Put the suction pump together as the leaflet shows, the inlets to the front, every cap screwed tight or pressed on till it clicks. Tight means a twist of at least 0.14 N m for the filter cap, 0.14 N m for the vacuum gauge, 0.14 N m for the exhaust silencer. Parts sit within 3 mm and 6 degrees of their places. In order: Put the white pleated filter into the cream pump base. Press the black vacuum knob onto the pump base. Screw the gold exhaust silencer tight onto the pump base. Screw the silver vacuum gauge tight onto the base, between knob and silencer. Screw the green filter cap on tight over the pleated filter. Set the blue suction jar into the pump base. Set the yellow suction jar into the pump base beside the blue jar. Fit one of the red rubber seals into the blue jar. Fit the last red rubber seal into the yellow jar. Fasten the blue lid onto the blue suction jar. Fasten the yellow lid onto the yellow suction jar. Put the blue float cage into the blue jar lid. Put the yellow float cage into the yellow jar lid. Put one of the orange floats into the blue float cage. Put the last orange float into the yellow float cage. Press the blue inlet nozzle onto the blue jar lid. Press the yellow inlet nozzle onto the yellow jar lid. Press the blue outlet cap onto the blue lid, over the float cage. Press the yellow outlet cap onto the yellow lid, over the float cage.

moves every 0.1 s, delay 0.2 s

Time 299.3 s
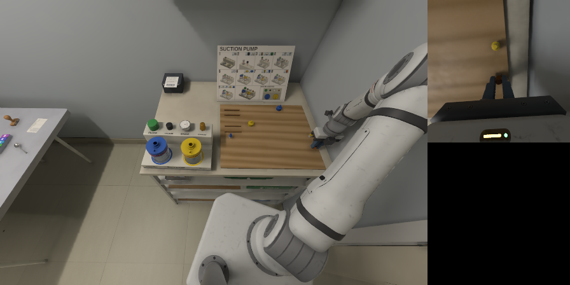C557 R628677357500600500600500496014e593546311 E520557

R490479498
R480477497
R467478497
R456482496
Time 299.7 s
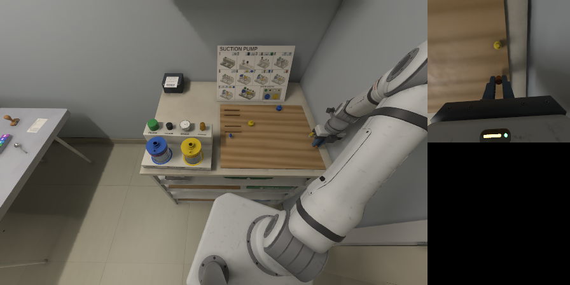C557 R625670356500600500600500495014e588540307 E520557

R450483495
R449483494
R449484494
R449485494
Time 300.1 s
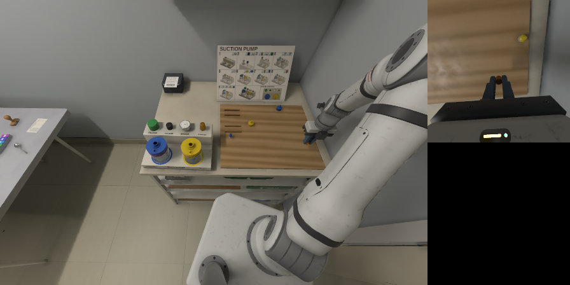C557 R609663355501600500600499495014e579533303 E520557

R448485494
R448486494
R448487495
R448488495
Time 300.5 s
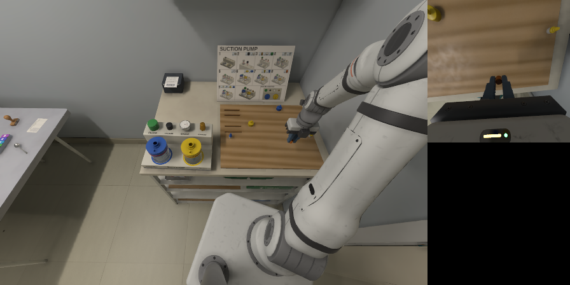C557 R584655352501600500600499496014e562524295 E520557

R447489495
R447489495
R447490495
R448490495
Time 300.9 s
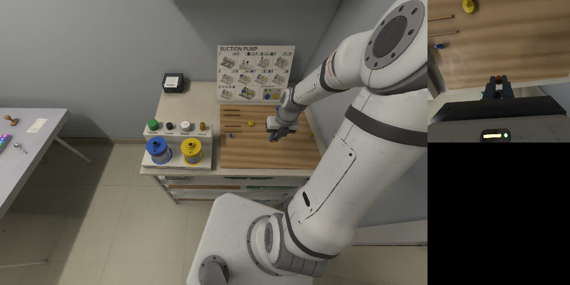C557 R564650349500600500600500496014e554521290 E520557

R447491494
R447490495500500500500
R447490495
R447491495
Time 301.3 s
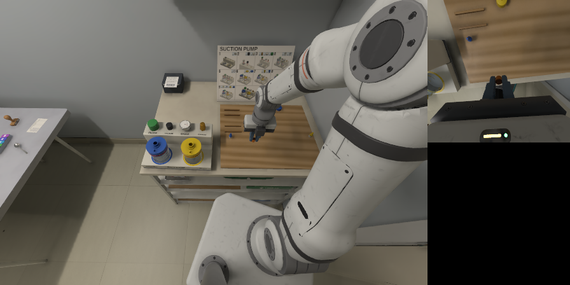C557 R541646347500600500600500496014e546519284 E520557

R447491496
R447490496
R446490495
R446491495
